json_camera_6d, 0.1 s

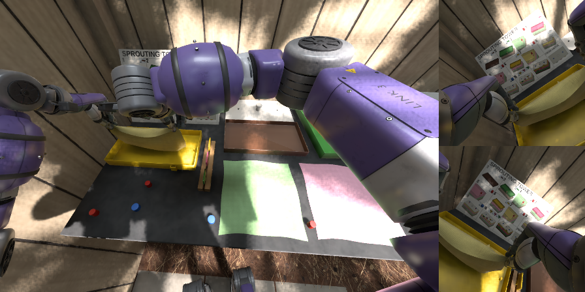R -145 -67 470, 0 56 83, 7 -82 56, 0, tips 15 36 126, 21 51 126, 3 50 127, -13 47 122. L -351 -74 476, 0 56 83, -7 82 -56, 0, tips 15 -36 125, 22 -50 125, 4 -48 126, -13 -47 122. Base. Camera 482, 0 -63 -78
{"right": {"position": [-0.145, -0.067, 0.470], "rotation": [-0.997, -0.061, 0.043, 0.074, -0.824, 0.562], "gripper": 0.000, "thumb": [0.015, 0.036, 0.126], "index": [0.021, 0.051, 0.126], "middle": [0.003, 0.050, 0.127], "ring": [-0.013, 0.047, 0.122]}, "left": {"position": [-0.351, -0.074, 0.476], "rotation": [0.997, 0.057, -0.044, -0.071, 0.823, -0.563], "gripper": 0.000, "thumb": [0.015, -0.036, 0.125], "index": [0.022, -0.050, 0.125], "middle": [0.004, -0.048, 0.126], "ring": [-0.013, -0.047, 0.122]}, "base": [0.000, 0.000, 0.000]}

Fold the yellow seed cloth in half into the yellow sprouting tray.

{"right": {"position": [-0.146, -0.077, 0.456], "rotation": [-0.997, -0.061, 0.043, 0.075, -0.835, 0.545], "gripper": 0.000, "thumb": [0.016, 0.052, 0.121], "index": [0.020, 0.043, 0.123], "middle": [0.004, 0.044, 0.124], "ring": [-0.013, 0.047, 0.122]}, "left": {"position": [-0.351, -0.085, 0.462], "rotation": [0.997, 0.058, -0.042, -0.072, 0.838, -0.541], "gripper": 0.000, "thumb": [0.016, -0.051, 0.120], "index": [0.021, -0.044, 0.123], "middle": [0.005, -0.044, 0.124], "ring": [-0.013, -0.047, 0.122]}, "base": [0.000, 0.000, 0.000]}
